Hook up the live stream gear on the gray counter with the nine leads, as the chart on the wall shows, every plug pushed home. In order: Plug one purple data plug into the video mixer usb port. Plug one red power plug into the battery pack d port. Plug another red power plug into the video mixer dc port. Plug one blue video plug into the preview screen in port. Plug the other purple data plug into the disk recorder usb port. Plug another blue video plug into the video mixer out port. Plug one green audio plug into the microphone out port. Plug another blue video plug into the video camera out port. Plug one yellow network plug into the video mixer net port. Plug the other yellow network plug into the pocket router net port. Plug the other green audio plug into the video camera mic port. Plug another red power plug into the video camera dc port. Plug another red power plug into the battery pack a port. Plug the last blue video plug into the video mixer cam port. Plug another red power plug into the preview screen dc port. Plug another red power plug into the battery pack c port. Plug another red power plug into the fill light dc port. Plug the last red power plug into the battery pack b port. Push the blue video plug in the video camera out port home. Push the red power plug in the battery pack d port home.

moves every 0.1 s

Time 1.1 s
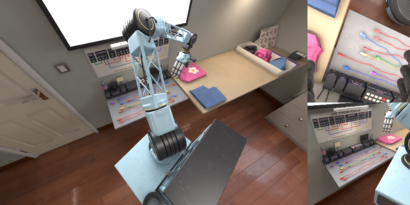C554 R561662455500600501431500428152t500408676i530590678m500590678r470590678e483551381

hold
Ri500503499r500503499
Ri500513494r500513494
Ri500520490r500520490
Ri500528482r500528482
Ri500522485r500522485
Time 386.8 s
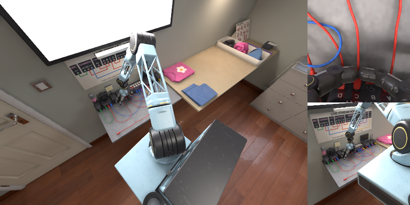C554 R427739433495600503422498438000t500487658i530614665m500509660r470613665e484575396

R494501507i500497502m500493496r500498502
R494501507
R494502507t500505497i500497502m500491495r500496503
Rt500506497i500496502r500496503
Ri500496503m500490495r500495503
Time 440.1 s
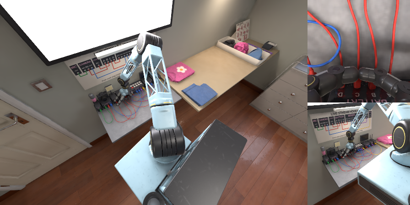C554 R427739434492600500421494439000t500489657i530627655m500508660r470627655e493578399

R494500507
hold
R493500507500499501500
hold
hold
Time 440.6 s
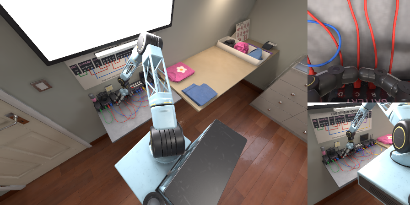C554 R427739434492600500421493439000t500489657i530627655m500508660r470627655e493579400

hold
R497497502499499502500t500496501i500498502m500505500r500498501
R501495497499498503500t500491501m500508500
R505493493497498505500t500489501m500509500
R509494490495498506500t500492501r500502498
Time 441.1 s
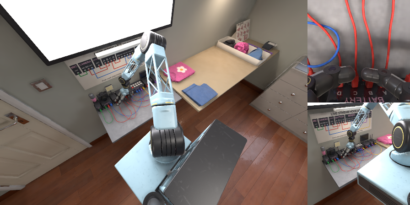C554 R428737432487599497423488438011t500481658i530625656m500515660r470620661e499578400

R511497490t500497500r500503497
R511503491t500501500r500503497
R505508491499500501500
R502511494r500503497
R501512497r500503497
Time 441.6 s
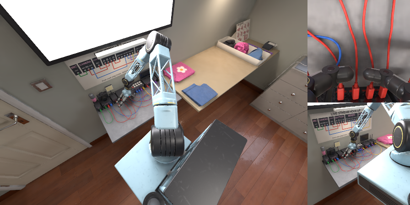C555 R431740428484599494424484438014t500480658i530625657m500517660r470618663e505579401

R499510498r500503497
R499506498r500503497
Rr500504497
hold
R500501500
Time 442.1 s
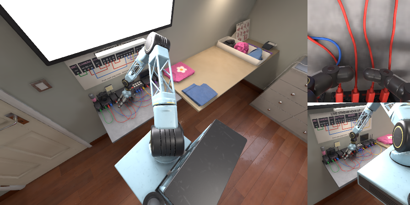C554 R431742427484599494424484438014t500480658i530625657m500517660r470619662e504581401

Rr500505496
Rt500504500m500497500r500505495
Rt500505500m500495500
Rt500505500
Rt500504500m500495500
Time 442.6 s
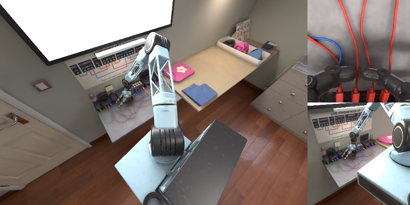C554 R431742428484599494423484438006t500484658i530625657m500513660r470624657e504581401

Rt500504500m500495500
Rt500504500m500495500
Rt500504499m500495500
Rt500505499m500495500
Rt500500499m500494499
Rt500502498m500496498
Rt500507496i500496503m500490494r500496504
